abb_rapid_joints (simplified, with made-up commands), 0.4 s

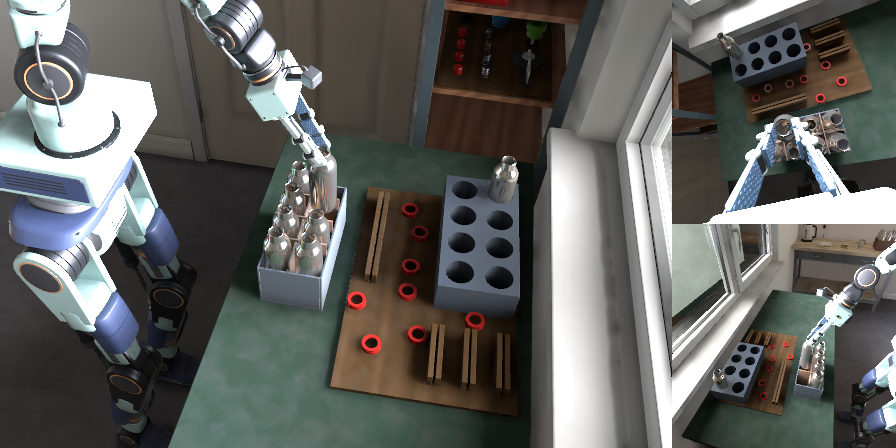R joints -20 5 -16 136 26 14 -21, 457 57 298, 42 11 -90, 5 -99 -10, 28. Torso joints 453. Base. Camera 669 -811 1101, -13 65 -75, 98 21 1
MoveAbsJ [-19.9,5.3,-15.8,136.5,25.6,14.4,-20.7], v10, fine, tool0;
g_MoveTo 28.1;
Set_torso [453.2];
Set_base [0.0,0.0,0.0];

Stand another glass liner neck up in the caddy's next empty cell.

MoveAbsJ [-15.0,7.7,-11.7,137.5,34.7,11.6,-30.5], v50, fine, tool0;
g_MoveTo 18.4;
Set_base [-0.1,-0.2,0.0];
